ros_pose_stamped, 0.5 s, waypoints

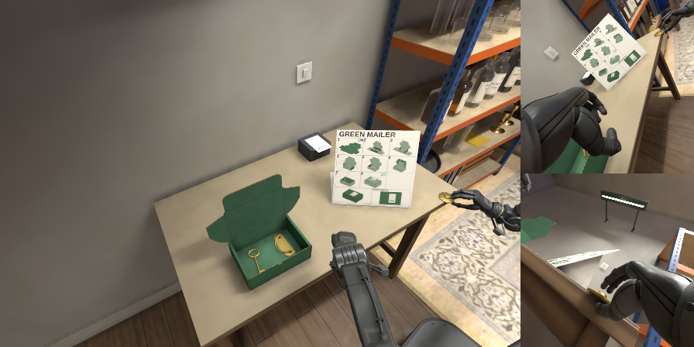R 385 -337 785, 86 32 -40, 38 14 92, 24, tips 13 22 104, 20 58 105, 5 59 105, -8 34 55, -18 33 50. L 464 257 941, 8 -10 -99, -64 76 -13, 15, tips 14 -20 90, 14 -59 92, 5 -36 62, -9 -34 55, -18 -33 50. Base. Camera 248 673 1672, 61 -41 -68, -62 -78 -8
right_pose: {position: {x: 0.3851, y: -0.3366, z: 0.7852}, orientation: {x: 0.478, y: 0.688, z: 0.448, w: 0.312}}
right_gripper: {position: 0.0244}
right_thumb: {thumb_x: 0.0128, thumb_y: 0.0218, thumb_z: 0.1040}
right_index: {index_x: 0.0200, index_y: 0.0582, index_z: 0.1052}
right_middle: {middle_x: 0.0053, middle_y: 0.0594, middle_z: 0.1050}
right_ring: {ring_x: -0.0082, ring_y: 0.0338, ring_z: 0.0551}
right_little: {little_x: -0.0175, little_y: 0.0329, little_z: 0.0502}
left_pose: {position: {x: 0.4639, y: 0.2567, z: 0.9405}, orientation: {x: -0.341, y: 0.938, z: -0.061, w: 0.022}}
left_gripper: {position: 0.0152}
left_thumb: {thumb_x: 0.0143, thumb_y: -0.0197, thumb_z: 0.0902}
left_index: {index_x: 0.0142, index_y: -0.0588, index_z: 0.0916}
left_middle: {middle_x: 0.0053, middle_y: -0.0361, middle_z: 0.0622}
left_ring: {ring_x: -0.0087, ring_y: -0.0341, ring_z: 0.0554}
left_little: {little_x: -0.0183, little_y: -0.0325, little_z: 0.0499}
base: {forward: 0.0000, left: 0.0000, turn_left: 0.000}

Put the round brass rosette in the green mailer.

right_pose: {position: {x: 0.3951, y: -0.3332, z: 0.7856}, orientation: {x: 0.478, y: 0.688, z: 0.448, w: 0.312}}
right_gripper: {position: 0.0167}
right_thumb: {thumb_x: 0.0130, thumb_y: 0.0261, thumb_z: 0.1045}
right_index: {index_x: 0.0197, index_y: 0.0531, index_z: 0.1056}
right_middle: {middle_x: 0.0052, middle_y: 0.0540, middle_z: 0.1054}
right_ring: {ring_x: -0.0082, ring_y: 0.0338, ring_z: 0.0549}
right_little: {little_x: -0.0178, little_y: 0.0322, little_z: 0.0497}
left_pose: {position: {x: 0.4640, y: 0.2565, z: 0.9405}, orientation: {x: -0.341, y: 0.938, z: -0.062, w: 0.022}}
left_gripper: {position: 0.0151}
left_thumb: {thumb_x: 0.0143, thumb_y: -0.0195, thumb_z: 0.0903}
left_index: {index_x: 0.0142, index_y: -0.0589, index_z: 0.0916}
left_middle: {middle_x: 0.0053, middle_y: -0.0361, middle_z: 0.0623}
left_little: {little_x: -0.0180, little_y: -0.0325, little_z: 0.0498}
